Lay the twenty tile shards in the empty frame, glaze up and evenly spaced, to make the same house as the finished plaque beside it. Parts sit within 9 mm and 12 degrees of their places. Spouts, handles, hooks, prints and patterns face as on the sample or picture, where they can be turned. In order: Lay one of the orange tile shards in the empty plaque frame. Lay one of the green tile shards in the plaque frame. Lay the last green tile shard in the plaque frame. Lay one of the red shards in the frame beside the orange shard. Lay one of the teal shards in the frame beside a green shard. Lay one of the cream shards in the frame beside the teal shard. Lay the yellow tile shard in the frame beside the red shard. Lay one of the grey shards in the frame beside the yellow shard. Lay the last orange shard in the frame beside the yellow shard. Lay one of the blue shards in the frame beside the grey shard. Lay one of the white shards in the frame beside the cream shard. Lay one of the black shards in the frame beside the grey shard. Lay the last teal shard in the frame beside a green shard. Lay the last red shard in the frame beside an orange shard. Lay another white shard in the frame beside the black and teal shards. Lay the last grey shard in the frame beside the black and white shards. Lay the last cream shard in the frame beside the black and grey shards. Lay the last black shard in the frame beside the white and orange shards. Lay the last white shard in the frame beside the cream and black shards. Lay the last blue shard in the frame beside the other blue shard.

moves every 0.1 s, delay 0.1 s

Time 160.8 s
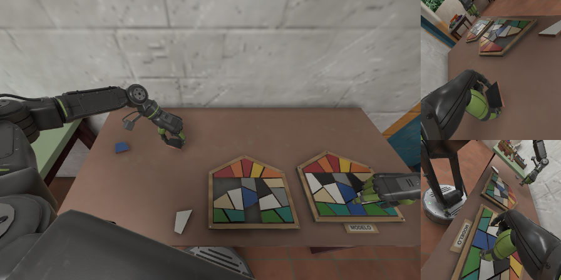C553 R620633291500600501401500514044t515506625i515587625m506544574r490540566l479539559e631568220 L466639351500600499404500527035t515488624i515419625m506455563r490457556l478458551e395566307

L527499478500543500500e535507525
L527499477500543500500e538506524
L526498477500542500500e539503522
L527498478500542500500e542503520
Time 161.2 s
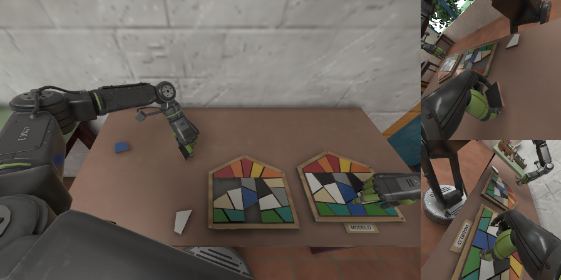C553 R620633291500600501401500514044t515506625i515587625m506544574r490540566l479539559e631568220 L478639341500600499440501580035t515488624i515419625m506455563r490457556l478458551e409569317

L527499477500542500500e546504519
L527499477500543500500e547502516
L526499478500543500500e548501513
L526499478500542501500e550501510
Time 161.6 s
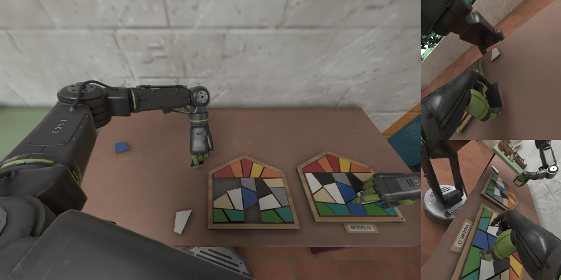C553 R620633291500600501401500514044t515506625i515587625m506544574r490540566l479539559e631568220 L490639332500600499501501600035t514488624i515419625m506455563r490457556l478458551e427570325

L526498478500542500500e549499507
L526499477500542500500
L526499477500542500500
L526500477500542500500
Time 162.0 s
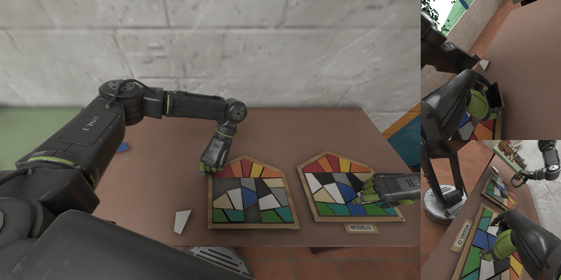C553 R620633291500600501401500514044t515506625i515587625m506544574r490540566l479539559e631568220 L501639322500600499560501580035t514488624i515419625m506455563r490457556l478458551e448569328

L526501478500542500500e546497495
L523503481500537500500
L518506484500530500500
L511507488500521500500
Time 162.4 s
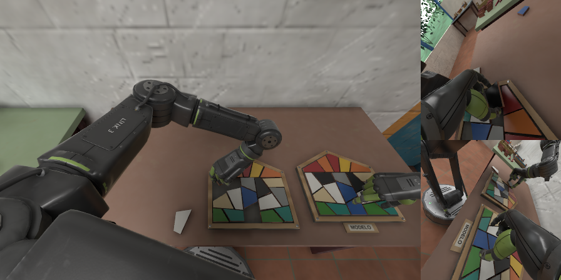C553 R620633291500600501401500514044t515506625i515587625m506544574r490540566l479539559e631567220 L512640314499600499594501533035t514488624i515419625m506455563r490457556l478458551e466569326

L506505493500511500500
L502502497500504500500
hold
L499499500500500499500
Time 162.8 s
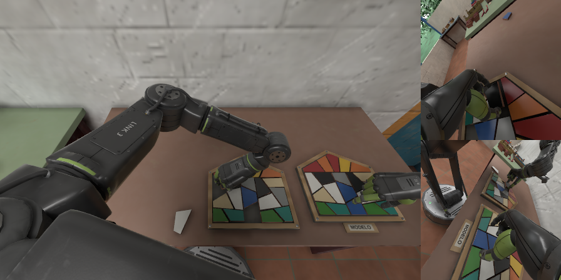C553 R620633291500600501401500514044t515506625i515587625m506544574r490540566l479539559e631567220 L515642311499600499598501518035t514488624i515419625m506455563r490457556l478458551e472570324

hold
hold
L498502499
L498506498501499500500
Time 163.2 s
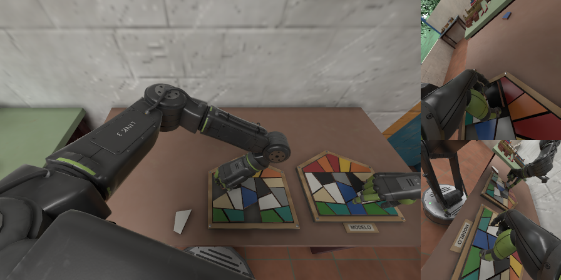C553 R620633291500600501401500514044t515506625i515587625m506544574r490540566l479539559e631567220 L515643311500600499598501518035t514488624i515419625m506455563r490457556l478458551e472570324

L498508498
L499507499
L499505499
L498503499
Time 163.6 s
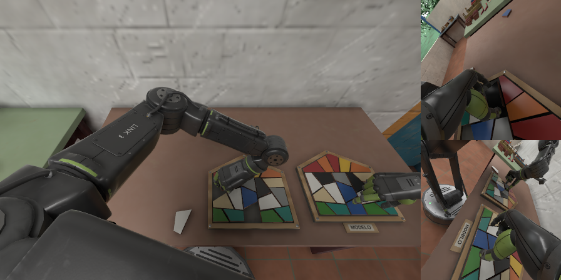C553 R620633291500600501401500514044t515506625i515587625m506544574r490540566l479539559e631567220 L515646311499600500598501519035t514488624i515419625m506455563r490457556l478458551e472572324

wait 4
Lt501488499i501511499
Lt500496500i500504500
Lt500501500i500499500
Lt500503500i500497500
Lt500504500i500496500
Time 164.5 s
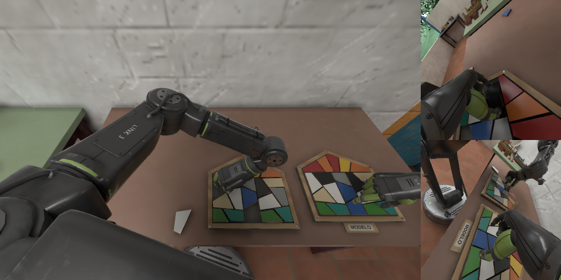C553 R620633291500600501401500514044t515506625i515587625m506544574r490540566l479539559e631567220 L515647311499600500598501518038t514489624i514418625m506455563r490457556l478458551e472572324

hold
Lm500501503r500501502l500501501
Lm500501507r500504504l501503503
L499499499500500499500t501500500m500502507r500501505l501502506
